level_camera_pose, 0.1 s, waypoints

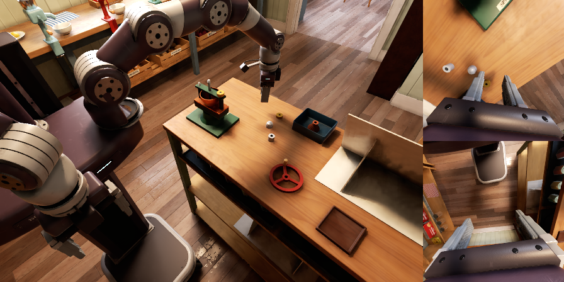R -240 428 171, 0 100 0, 66 0 75, 94. L 170 587 752, -1 100 0, 13 0 99, 41. Base. Camera 693, -5 75 66, 100 7 0
R440607293500600500566500575094 L543647438499600500513500599041 B500500500

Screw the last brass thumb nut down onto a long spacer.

L545654439501600500484500599041
